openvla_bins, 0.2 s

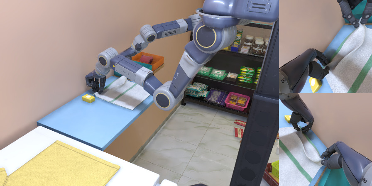R -80 -107 1407, -4 89 46, -98 -12 15, 1, tips 15 38 126, 25 53 126, 6 55 127, -10 43 56, -22 42 51. L -195 -7 1299, -4 89 44, 62 37 -69, 8, tips 16 -39 121, 23 -62 124, 6 -62 123, -10 -40 61, -21 -39 55. Base. Camera 615, 5 -89 -46

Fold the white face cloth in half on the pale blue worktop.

128 128 128 128 128 128 0 128 128 128 128 128 128 128 128 128 128 128 128 128 128 128 129 128 127 128 128 128 4 128 127 128 128 129 128 128 129 128 128 128 126 128 128 128 128 128 128
